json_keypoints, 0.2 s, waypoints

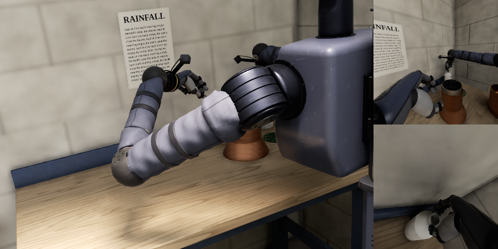R 756 -433 883, 1 1 -100, 65 -76 0, 25, tips 15 29 123, 24 69 125, 6 69 125, -10 40 62, -21 39 56. L 540 27 1013, -10 -69 -72, -76 52 -39, 25, tips 15 -27 124, 24 -66 125, 6 -66 125, -10 -41 66, -21 -39 60. Base. Camera -479 705 1294, 82 -48 -30, -53 -84 -12
{"right": {"points": [755.2, -433.9, 1003.4, 741.2, -415.9, 883.4, 770.7, -450.1, 883.3], "thumb": [15.4, 28.5, 123.2], "index": [23.7, 68.6, 125.0], "middle": [5.9, 68.6, 124.5], "ring": [-9.9, 39.9, 62.2], "little": [-20.9, 39.2, 55.9]}, "left": {"points": [552.1, 109.6, 1099.5, 523.1, 38.9, 1004.4, 557.0, 15.7, 1021.7], "thumb": [14.8, -26.9, 124.0], "index": [23.6, -66.5, 125.2], "middle": [6.2, -66.3, 124.8], "ring": [-10.0, -40.5, 65.9], "little": [-21.1, -39.4, 59.5]}, "base": [0.0, 0.0, 0.000]}

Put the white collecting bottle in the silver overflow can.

{"right": {"points": [755.4, -434.0, 1011.1, 746.3, -422.0, 891.1, 766.0, -444.1, 891.1], "thumb": [20.4, 67.5, 105.2], "index": [20.9, 44.6, 117.0], "middle": [4.9, 47.5, 115.5], "ring": [-9.9, 39.9, 60.0], "little": [-20.9, 40.2, 53.9]}, "left": {"points": [552.0, 109.6, 1099.6, 523.1, 38.8, 1004.5, 556.9, 15.7, 1021.8], "thumb": [14.6, -26.8, 123.8], "index": [24.1, -66.9, 125.5], "ring": [-10.1, -40.5, 66.0], "little": [-20.8, -39.5, 59.5]}}
